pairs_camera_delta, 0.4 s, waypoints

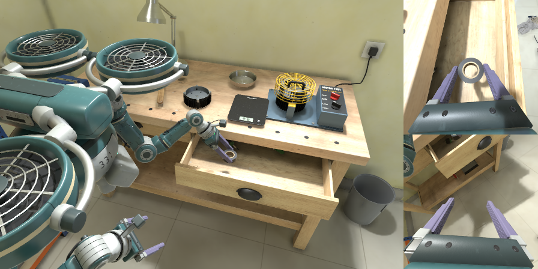R -145 284 766, 36 15 92, 59 73 -35, 80. L 117 83 1113, 64 64 43, -14 65 -75, 61. Camera 905, 0 -75 -66

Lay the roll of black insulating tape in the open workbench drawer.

L: position x=+2 y=+47 z=+56 rotation rx=+0.1 ry=+0.0 rz=-0.1 grip=-10
